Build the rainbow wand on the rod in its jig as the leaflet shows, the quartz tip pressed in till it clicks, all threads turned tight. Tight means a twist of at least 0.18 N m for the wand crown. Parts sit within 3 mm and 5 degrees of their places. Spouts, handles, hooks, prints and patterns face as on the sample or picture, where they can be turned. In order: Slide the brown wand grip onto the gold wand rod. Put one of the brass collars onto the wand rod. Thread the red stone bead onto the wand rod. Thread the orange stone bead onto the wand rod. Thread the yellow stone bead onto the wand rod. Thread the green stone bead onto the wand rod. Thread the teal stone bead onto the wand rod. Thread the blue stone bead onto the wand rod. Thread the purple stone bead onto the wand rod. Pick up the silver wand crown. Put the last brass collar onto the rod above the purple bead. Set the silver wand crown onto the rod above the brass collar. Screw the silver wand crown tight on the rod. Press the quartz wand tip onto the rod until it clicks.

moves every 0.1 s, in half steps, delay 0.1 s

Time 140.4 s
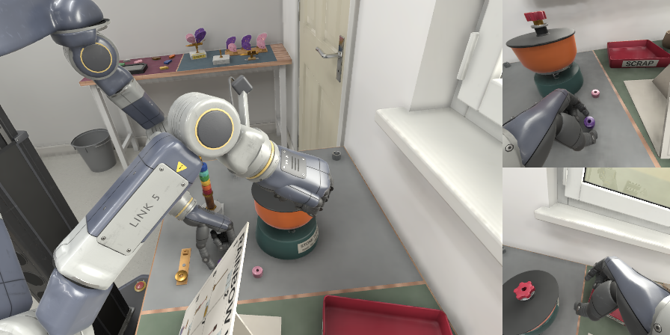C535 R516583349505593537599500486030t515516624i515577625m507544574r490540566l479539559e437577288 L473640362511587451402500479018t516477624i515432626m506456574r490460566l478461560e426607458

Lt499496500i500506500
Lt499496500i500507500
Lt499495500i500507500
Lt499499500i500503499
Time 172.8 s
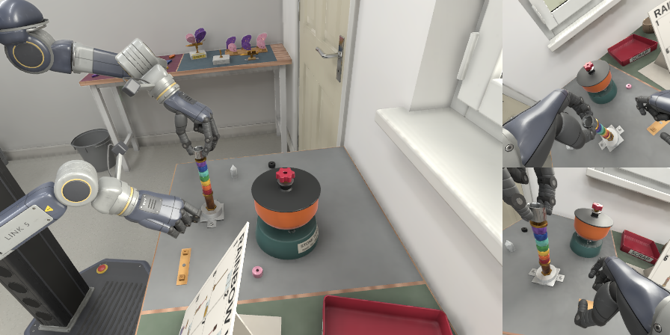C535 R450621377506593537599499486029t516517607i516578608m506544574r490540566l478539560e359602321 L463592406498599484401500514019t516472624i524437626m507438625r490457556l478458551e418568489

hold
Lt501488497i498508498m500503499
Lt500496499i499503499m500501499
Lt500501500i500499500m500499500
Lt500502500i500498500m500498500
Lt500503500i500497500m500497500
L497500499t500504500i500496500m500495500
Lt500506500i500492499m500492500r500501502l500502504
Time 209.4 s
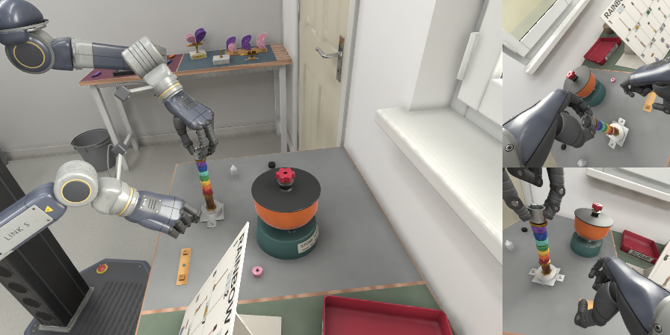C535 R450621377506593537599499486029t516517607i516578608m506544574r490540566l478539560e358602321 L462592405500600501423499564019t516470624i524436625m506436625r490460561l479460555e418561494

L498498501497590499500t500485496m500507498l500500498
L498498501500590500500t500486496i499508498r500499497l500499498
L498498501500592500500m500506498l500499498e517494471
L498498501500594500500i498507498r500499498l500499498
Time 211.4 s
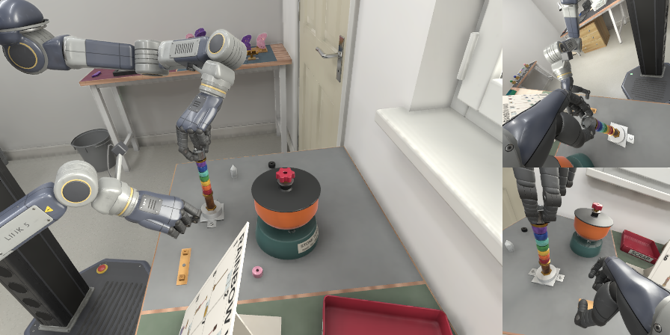C535 R450621377506593537599499486029t516517607i516578608m506544574r490540566l478539560e358602321 L463592405499600500568501573019t515470624i525437625m506435625r490457556l478458551e427554472

L496496502500452500500t500501500i500498500m500499500
L497498504500434500500t501502500i500497500m500497500e480524562
L499498503500416500500t500503500i500496500m500496500
L496500502500404500500i500497500e468522573
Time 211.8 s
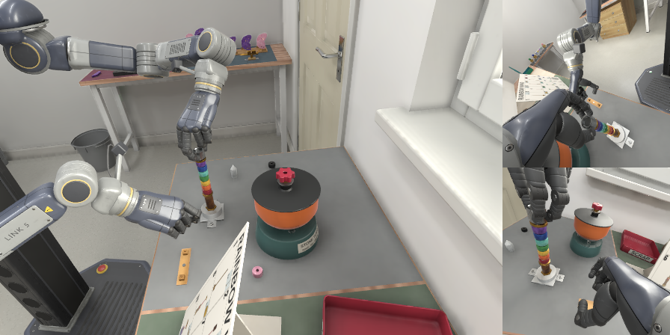C535 R450621377506593537599499486029t516517607i516578608m506544574r490540566l478539560e358602321 L463592406500600500533500594024t515473624i525434625m506433625r490457556l478458551e423559485

L496500500500402500500t500502500m500499500
L495498498500402500500i500498500r500500503l501502502
L496498497498404501500i499499500r500501504l500501503e485510524
L497498499498406501500r500502507l501502506
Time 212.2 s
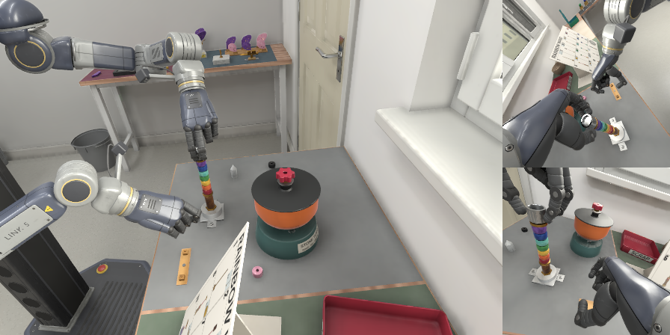C535 R450621377506593537599499486029t516517607i516578608m506544574r490540566l478539560e358602321 L462592406500600501461500592029t515475624i525431625m506431625r490458557l478459552e417562496

L497500499500406500500r500501504l500501504
L499498498500404500500r500499504
L499498498500400500500r500500502l500500502e529486447
L499500498502398499500r500500502
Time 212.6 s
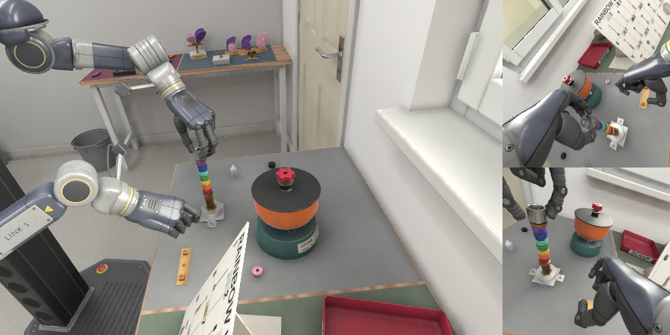C535 R450621377506593537599499486029t516517607i516578608m506544574r490540566l478539560e359602321 L462592405500600500410500544029t515475624i524431625m506431625r490458563l478460557e421560490

L499498498502410499500
L498498501502428499500r500501501l501500501e521492433
L498498501500454500500r500501501
L498498501500480500500l500500501
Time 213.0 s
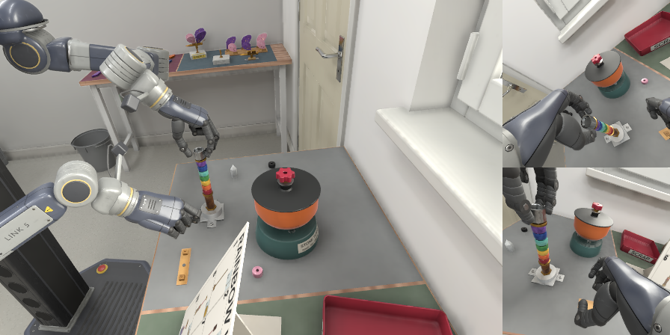C535 R450621376506593537599499486029t516517607i516578608m506544574r490540566l478539560e359602321 L462592405501600500401501484029t515475624i524431625m506431625r490459565l479461558e425559476

Lr500500501
Lr500500501
L496500502
hold
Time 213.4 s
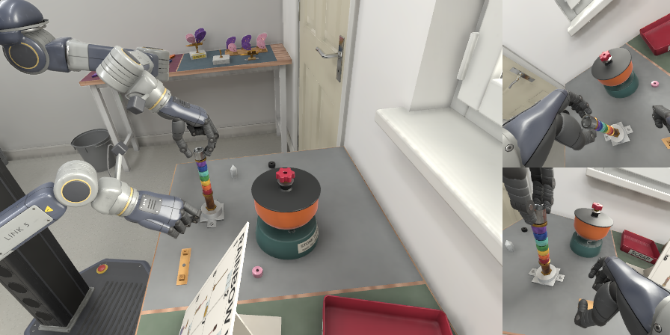C535 R450621377506593537599499486029t516517607i516578608m506544574r490540566l478539560e359602321 L462592405501600500402500480029t515475624i524431625m506431625r490460566l478460559e425559476

Lt500496500i500505500m500505500
L498500501500502500500
L498500501500506500500t500496500i500505500m500505500
L498498501500510500500t501500500i500501500m500501500
L498498501500516500500t501489497i499505498m500505498r500500498l501500499
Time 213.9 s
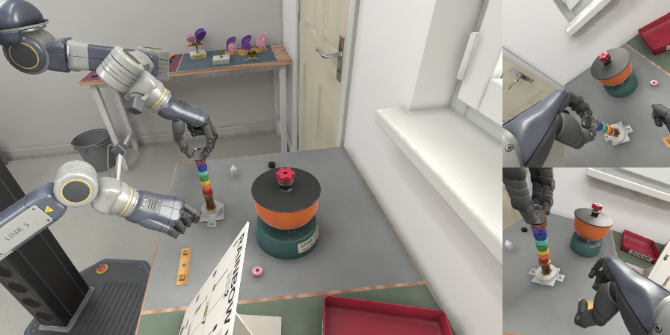C535 R450621377506593537599499486029t516517607i516578608m506544574r490540566l478539560e358602321 L462592405500600500401500483023t515473624i524435626m506435626r490460566l478460559e425559477

L498500501500530500500t502479493i499510497m500509496r500500497l501500497e493496531
L498500501500548500500t502476492i498511496m500511495
L498498501500568500500i498511497r500500497
L496498502500584500500r500500497l501500498
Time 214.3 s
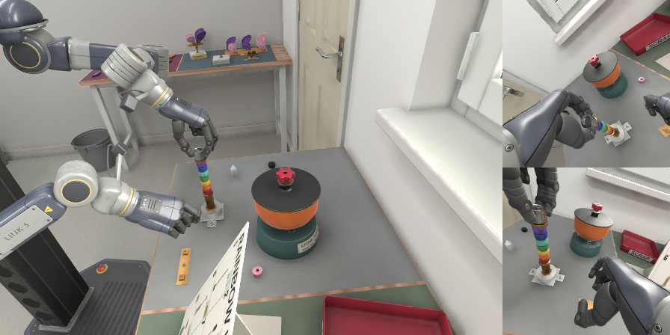C535 R450621376506593537599499486029t516517607i516578608m506544574r490540566l478539560e358602321 L462592405500600500401500512019t516470624i524436625m506436625r490460563l479460557e422559486

L497496504498590501500t500480493l501499498e473506561
L498496501498592501500t499481494r500500497l500499498
L500498500499592498500t499482494m500509497l500500498
L498498501499590498500t499483495i499510497m500508497r500499497l500500498
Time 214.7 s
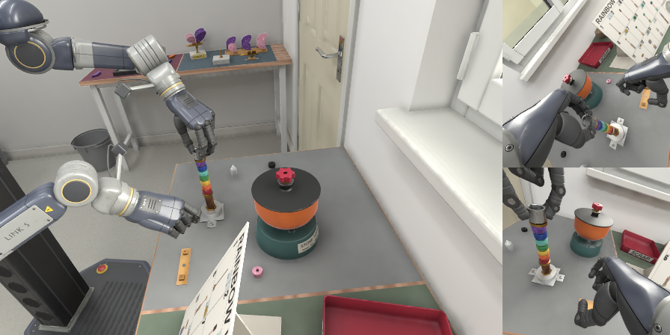C535 R450621377506593537599499486029t516517607i516578608m506544574r490540566l478539560e359602321 L462592405500600500430500572019t516470624i523436625m506436625r490460560l479460554e418561496

L498498501500590500500t499484495i499509497l500499498
L498498501500592500500t499485496i499508498m500507498r500499498l500499498
L497498499500594500500t499486496r499499498e524486456
L497498499500592500500t499487496i499507498m500506498l500499499
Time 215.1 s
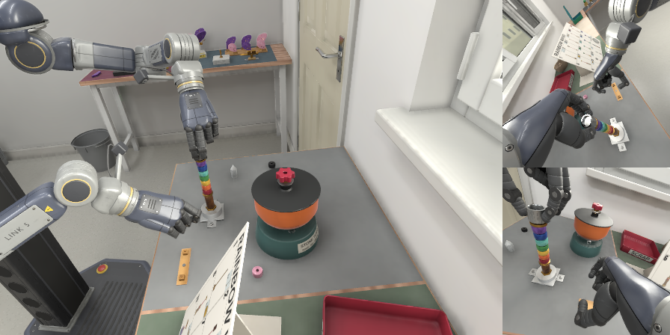C535 R450621377506593537599499486029t516517607i516578608m506544574r490540566l478539560e359602321 L463592406500600500491500600019t515470624i524436625m506436625r490459558l479459552e420561490

L497498499500592500500r499499499
L497498499497588499500t499488497i499506498r500498499
L497496499497574499500t499489497m500505498
L498496501500554500500
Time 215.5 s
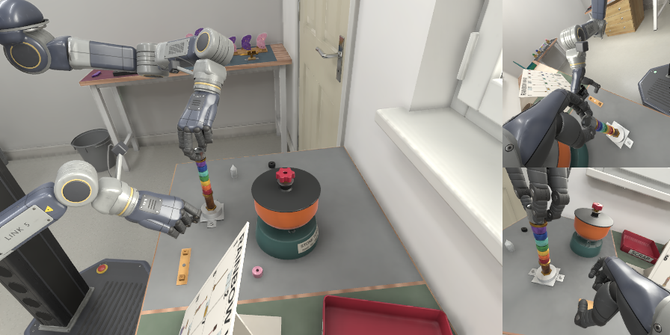C535 R450621377506593537599499486029t516517607i516578608m506544574r490540566l478539560e358602321 L463592405499600499554501584020t515471624i524436625m506436625r490457556l478458551e426556475

L498496501502528499500
hold
hold
L496498502500488500500t499491498i499504499m500504499e498496514
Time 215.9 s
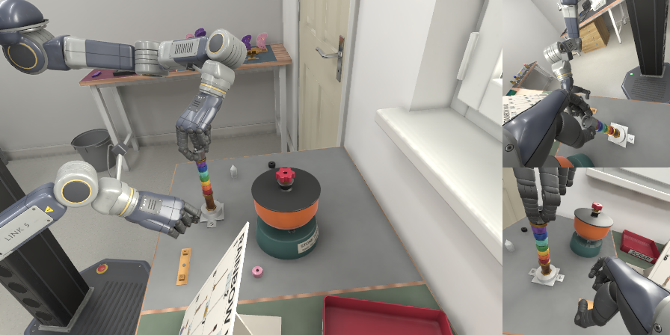C535 R450621376506593537599499486029t516517607i516578608m506544574r490540566l478539560e358602321 L463592405500600500569500573020t515471624i524436625m506436625r490457556l478458551e427554471

L498498501500474500500t500498500i500501500m500501500
L498498501500454500500t500501500i500499500m500499500
L496500502500434500500t501502500i500498500m500498500
L496500502499416498500t501503500i500496500m500497500
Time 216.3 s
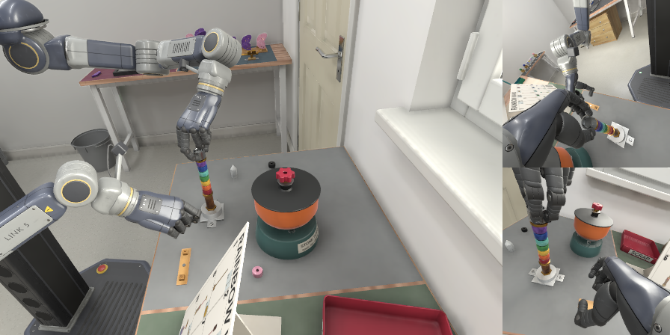C535 R450621376506593537599499486029t516517607i516578608m506544574r490540566l478539560e358602321 L463592405499600500548500588023t514473625i524435625m506435626r490457556l478458551e425557481

L496498502499404498500m500497500e467524576
L496498502500402500500m500497500r500501501l500501501
L496500500500406500500r500500503l500500503
L496500497498406501500i500499500r500502506l501502505
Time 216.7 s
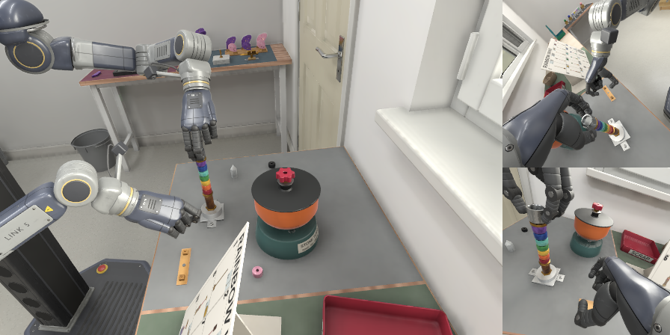C535 R450621377506593537599499486029t516517607i516578608m506544574r490540566l478539560e358602321 L463592406500600501479500598029t515475624i524432625m506431626r490457556l478458551e418561495

L496498497498406501500r500501503l500501503
L497498499500406500500r500503504l501502505
L499498498500404500500r500501505l501502503
L499498498500400500500
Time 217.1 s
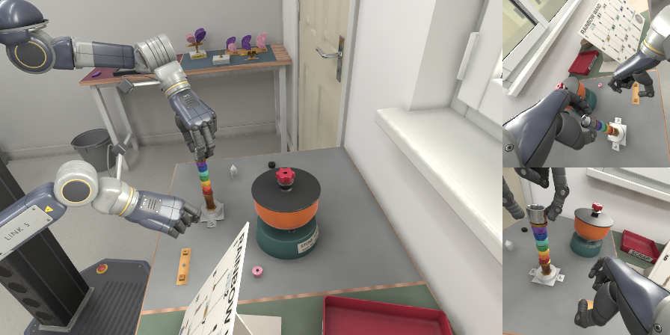C535 R450621377506593537599499486029t516517607i516578608m506544574r490540566l478539560e359602321 L462592406500600500421500561030t515475625i524431625m506431626r490460562l478460557e419559494

L499498498500398500500r500500502l500500502
L499498498500408500500r500500501
L498498501502426499500r500500501
L498500501502452499500e514492452
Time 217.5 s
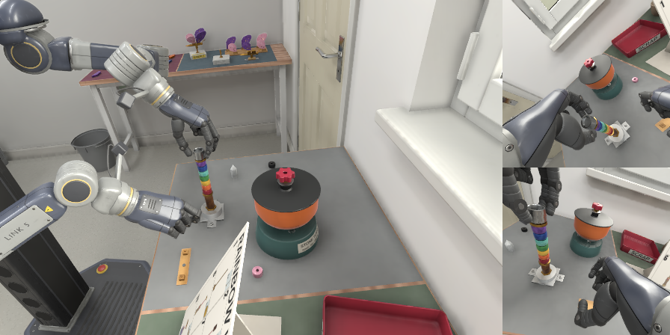C535 R450621376506593537599499486029t516517607i516578608m506544574r490540566l478539560e359602321 L462592405500600499400500495030t515475625i524431625m506431626r490460565l478461559e425559479

L498500501500478500500
hold
L496500502501500502500
L498500501
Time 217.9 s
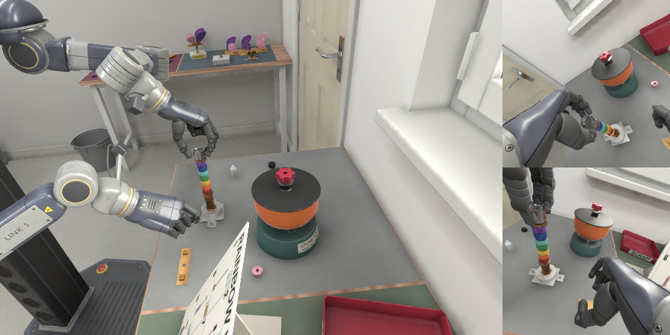C535 R450621377506593537599499486029t516517607i516578608m506544574r490540566l478539560e358602321 L462592405501600500402501480030t515475625i524431625m506431626r490460566l478461560e426558476

hold
L498498501500502500500t500494500i500505500m500506500
L498498501500504500500
L498498501500506500500i500506500
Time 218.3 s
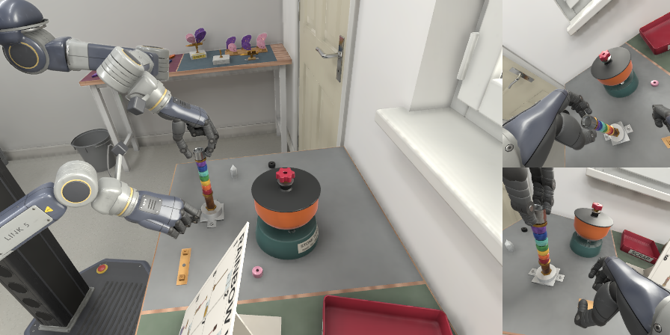C535 R450621376506593537599499486029t516517607i516578608m506544574r490540566l478539560e358602321 L462592405500600500402500481025t515473625i524433626m506433626r490460566l478461560e426558476

L498498501500510500500t501495498i499502499m500503498
L498500501500522500500t501488496i499505498m500506497r500500497l501500498
L496500502500538500500t501483494i499507497m500508496
L496498502500556500500t501483495i499507498r500500497l501500497e485502553
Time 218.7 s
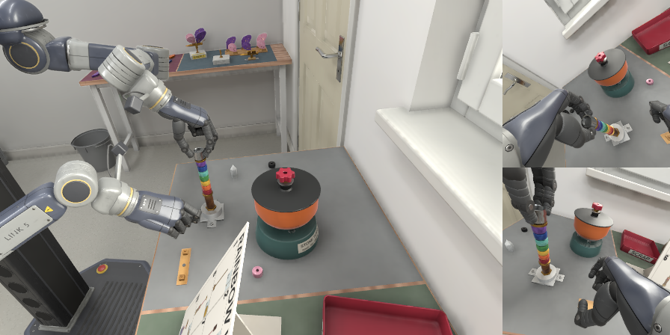C535 R450621376506593537599499486029t516517607i516578608m506544574r490540566l478539560e358602321 L463592405500600500400500494020t516470624i524436625m506435625r490460565l479461559e424559481

L498498501500576500500t501481494i499509497m499509496r500500497l501500497
L498498501500586500500t500483495i498508498r500500497
L496498502497590499500t500481494i498509498r500500497l500500498e472508555
L498496501497592499500t500482494r500500497l500500498
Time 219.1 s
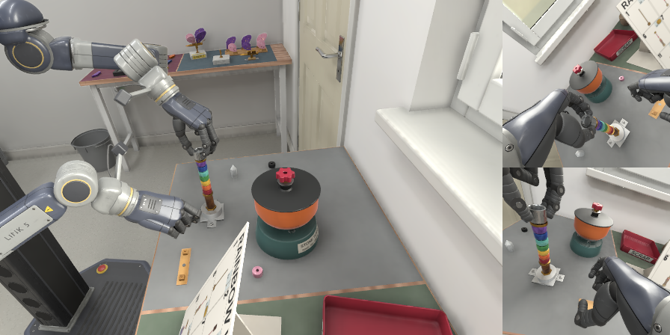C535 R450621377506593537599499486029t516517607i516578608m506544574r490540566l478539560e358602321 L462592405500600501413499549019t516470624i524436625m506436625r490460561l479461555e419560494

L499496503498592501500i499508497l500500498
L500498500500592500500t500483494i499508497r500499497l500499498
L500498500499592498500t499484495m501507497l500499498
L497496499499592498500
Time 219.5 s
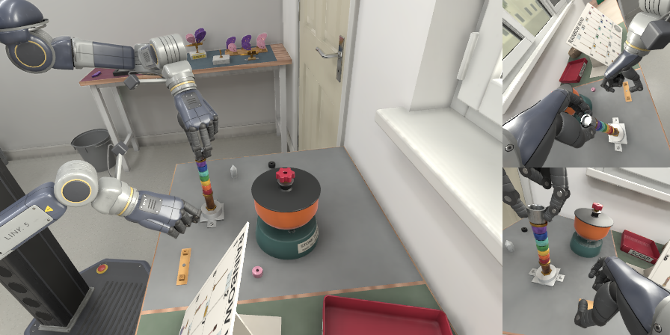C535 R450621377506593537599499486029t516517607i516578608m506544574r490540566l478539560e358602321 L463592405500600500464500593019t516470624i523436625m505436625r490460558l479460553e418561494

L497496499500592500500
L497496499500592500500m500508497r499499499l500499499e532478436
L497496499500592500500t500487496i499506499m500507498
L497496499499582498500t500485495i499507498m499508497
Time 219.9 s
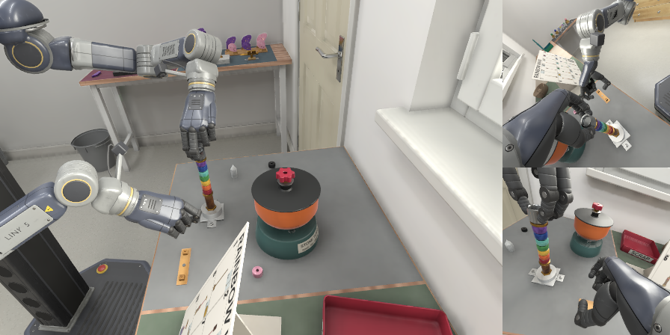C535 R450621377506593537599499486029t516517607i516578608m506544574r490540566l478539560e358602321 L463592406500600500532500595019t515470624i524436625m506435625r490459557l478459552e425558481

L497496499499566498500t500487496i499506499m499507498r500498499l500499499e522464434
L496496500500544500500t500486496i499507498m500508497
L496496502500520500500t499488496i499506498m500507497
Lt499491498i499505499m500505498
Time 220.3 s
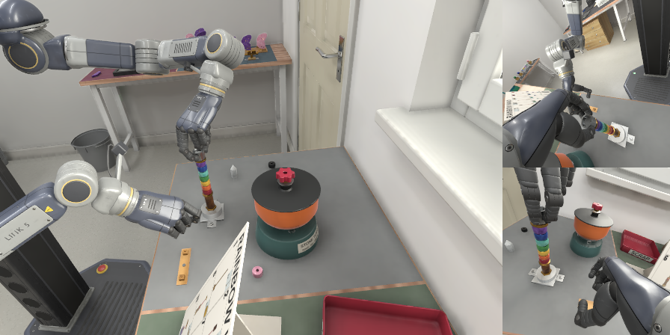C535 R450621376506593537599499486029t516517607i516578608m506544574r490540566l478539560e358602321 L463592405499600499569501573019t515470624i524436625m506435625r490457556l478458551e427553471

Li500504499
hold
L497498499500494500500t500495499i500502499m500503499
L497498499500482500500t500500499i499500500m501500500
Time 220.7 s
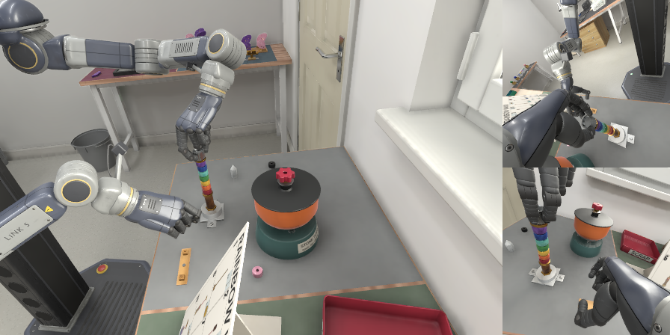C535 R450621377506593537599499486029t516517607i516578608m506544574r490540566l478539560e358602321 L463592405500600499569501573020t515470624i524436625m506435625r490457556l478458550e427553472

L498498501502464499500t500501500i499498500m500498500
L497498504502444499500t500502500i500497500m500497500
L497500504500424500500t500502500i500496500m499497500e474528572
L496500502500408500500
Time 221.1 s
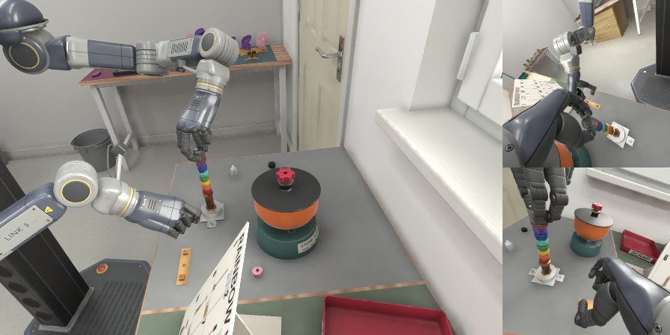C535 R450621376506593537599499486029t516517607i516578608m506544574r490540566l478539560e358602321 L463592405500600500541500591025t514473624i524433625m506433625r490457556l478458550e424558483

L496500500500402500500i500499500m500499500
L497498499499404498500t501501500r500502502l500501502e473506557
L497498499497408499500t501502500r500501504l500501503e480502540
L496498500498408501500r500502507l501502506
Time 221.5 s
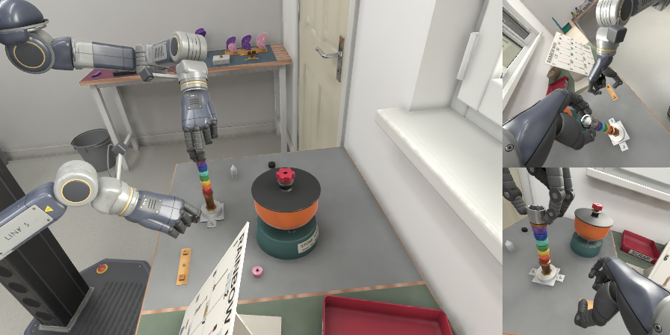C535 R450621377506593537599499486029t516517607i516578608m506544574r490540566l478539560e358602321 L463592406501600501471500596028t514474624i524431625m506431625r490458557l478458551e418560496

L496500497498406501500i500499500l501501503
L499498498500404500500r500500504
L499498498500402500500r500500502l501501503
L499498498500400500500r500500502l500501504
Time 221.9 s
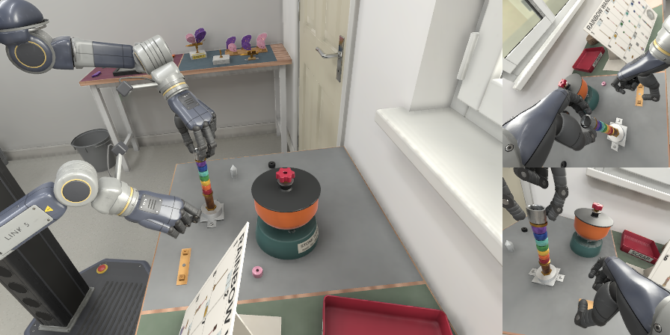C535 R450621377506593537599499486029t516517607i516578608m506544574r490540566l478539560e359602321 L462592405500600500415500553030t515476624i524431625m506431625r490459563l478460555e420559492

L497500499500402500500r500500502
L498498501502416499500r500500502l500500502
L498498501503436501500r500501501e520490438
L498500501501466502500r500501501
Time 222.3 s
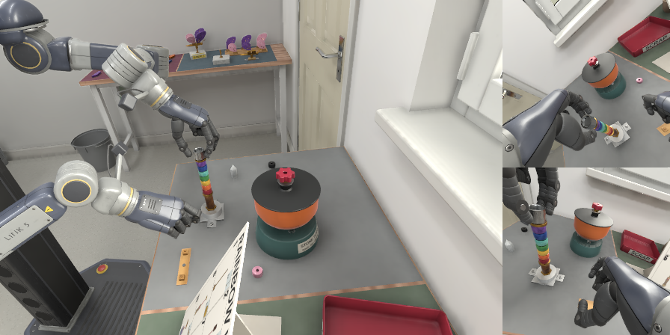C535 R450621376506593537599499486029t516517607i516578608m506544574r490540566l478539560e359602321 L462592405501600500401501490030t515476624i524431625m506431625r490459565l478461559e425558478

L498500501500488500500
hold
hold
hold
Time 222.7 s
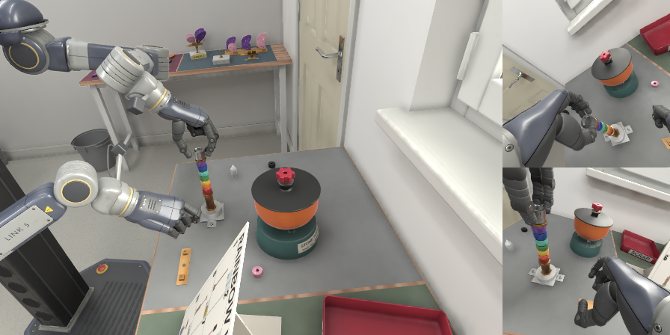C535 R450621377506593537599499486029t516517607i516578608m506544574r490540566l478539560e359602321 L462592405501600500402500480030t515476624i524431625m506431625r490460566l479461560e426558476

hold
hold
L498500501
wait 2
L497500499
hold
L498500501500502500500t500496500i500504500m500505500
L498498501500504500500
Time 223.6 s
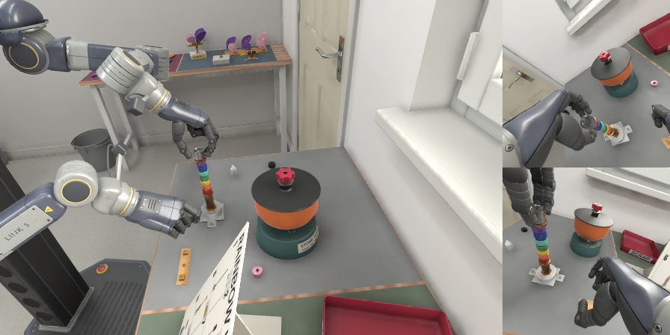C535 R450621376506593537599499486029t516517607i516578608m506544574r490540566l478539560e359602321 L462592405500600500402500480030t515476624i524431625m506431625r490460566l479461560e426558476

L496498502500506500500i500505500m500505500
L496498502500510500500t500496500i500504500m500501500
L498500501500522500500t500495499i500502499m500504498
L498500501500536500500t501484495i499506498m500508496r500500497l500500498
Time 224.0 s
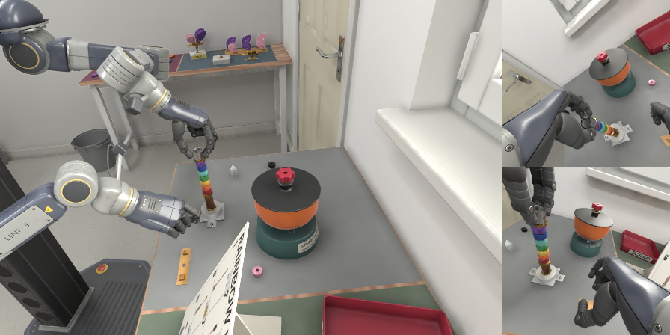C535 R450621376506593537599499486029t516517607i516578608m506544574r490540566l478539560e359602321 L462592405500600500401500487022t515472624i524436625m506435626r490460566l479461560e425558479

L496498502500556500500t502476491i498511496m500513494l501500497e485500553
L499498503500576500500t500485495i499506498m500509496r500500497
L499498503500588500500r500500497l501499497
L498496501498592501500t499485495i499507498m500510496r500500497e474508554
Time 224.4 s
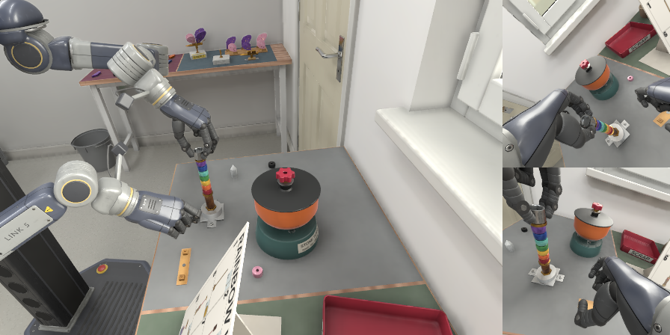C535 R450621377506593537599499486029t516517607i516578608m506544574r490540566l478539560e358602321 L462593405500600501406500534018t517470624i523437624m506435625r490460563l479461557e421559491

L498496501498592501500t499482494m500511496l500500498
L498496501497590499500t499481494i499508498r500500497l500500498
L500496500497590499500l500500498
L500496500499592498500t499482494i499507498r500499497l500499498
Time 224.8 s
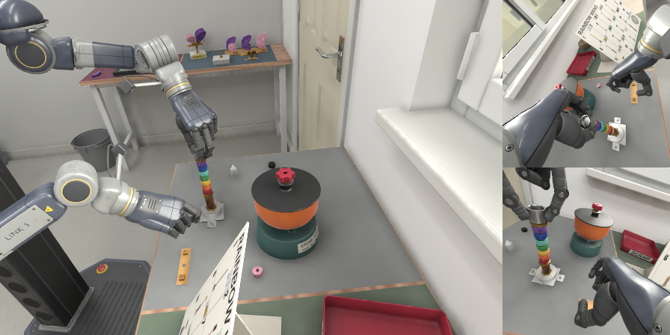C535 R450621377506593537599499486029t516517607i516578608m506544574r490540566l478539560e359602321 L462593405500600500449500586018t516470624i524437625m506436625r490460560l479460554e418561496

L498498501500592500500e519494463
L498498501500592500500t499484495i499506498m500510496l500499498
L497496499499592498500t499485495i499505498r499499499
L497496499499592498500t498486495
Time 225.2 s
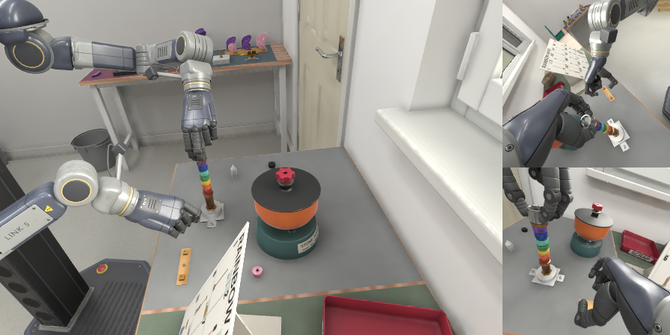C535 R450621377506593537599499486029t516517607i516578608m506544574r490540566l478539560e358602321 L463593406500600500515500599018t516470624i524437625m506435625r490459557l478459552e423559486

L499496498500584500500t498489497i499503499m499508497r500499499l500499499e530466419
L499496498500566500500t498487496i499504499m499509497r500499499
L497496499500542500500t499484495i499505499m499510496
L496496502500520500500i499506498r500499499
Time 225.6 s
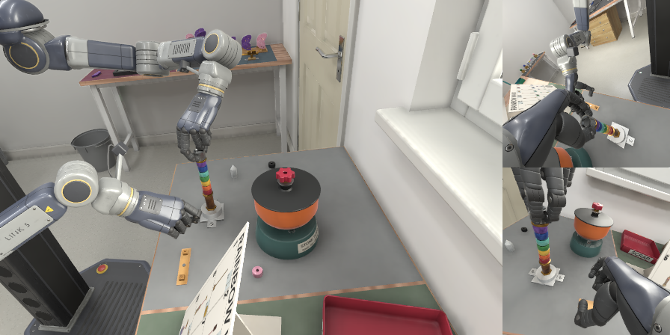C535 R450621376506593537599499486029t516517607i516578608m506544574r490540566l478539560e358602321 L463592405499600500565501576019t516470624i524437625m506436625r490458556l478458551e427554472

Lt498488497i499504499m500509497
Lt498489497
hold
Lm500508497
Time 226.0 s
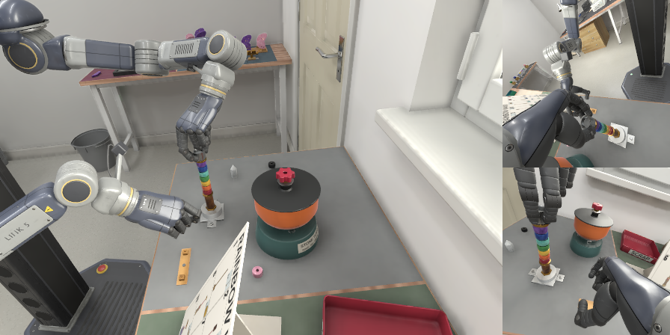C535 R450621377506593537599499486029t516517607i516578608m506544574r490540566l478539560e358602321 L463592405499600500569501572019t515471624i523437625m506436626r490457556l478458551e427553471

hold
Lt498489497i500503499
Lt498490497
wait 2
L498496501499488498500t499495499i500501500m500504499
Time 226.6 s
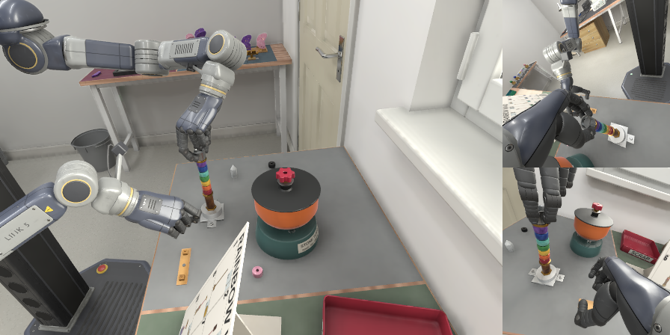C535 R450621377506593537599499486029t516517607i516578608m506544574r490540566l478539560e358602321 L463592405499600500569501572019t515471624i524437625m506436626r490457556l478458551e427553471

L498496501500474500500t500499500i500499500m500500501e494504528
L496498502500454500500t500501500i500498500m500499500
L496498502500434500500t501502500i500497500m500497499
L496498502500416500500t501503500i500497500m500497499
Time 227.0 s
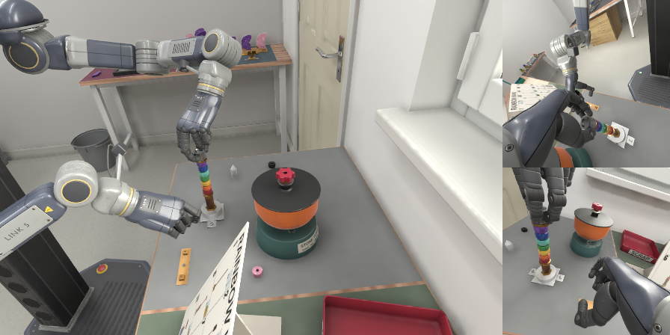C535 R450621376506593537599499486029t516517607i516578608m506544574r490540566l478539560e358602321 L463592405500600500548500588023t514472624i524436625m506434626r490457556l478458551e425557481

L496498502500404500500e467522576
L496500502500402500500
L496500500500406500500i500499500m500499500r500501502l500501502
L496498497500408500500i500498501r500501503l500501503
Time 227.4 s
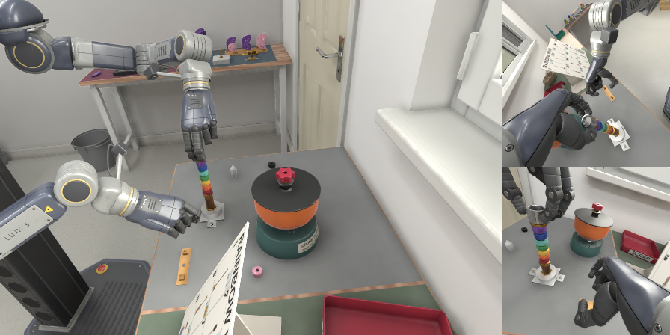C535 R450621377506593537599499486029t516517607i516578608m506544574r490540566l478539560e358602321 L463592406500600500479500598028t515475624i524433625m506431626r490457556l478458551e418560495

L496498497500410500500r500501503l500501503
L497498499500410500500t500501500r500501506l501502505
L497500499500408500500m501500500l500501503
L499498498499404498500r500501503l500500503
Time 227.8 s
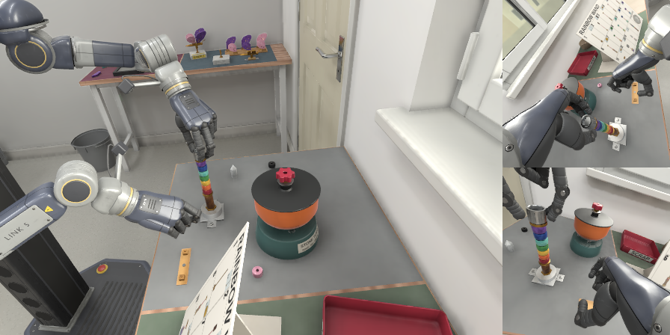C535 R450621377506593537599499486029t516517607i516578608m506544574r490540566l478539560e358602321 L462592405500600501422500563029t515475624i524431626m506431626r490459561l478460555e419558494

L499498498499400498500r500500502l500500502
L499498498500406500500r500500502
L500498500500422500500
L498498501500446500500r500500502l501500501e515492447
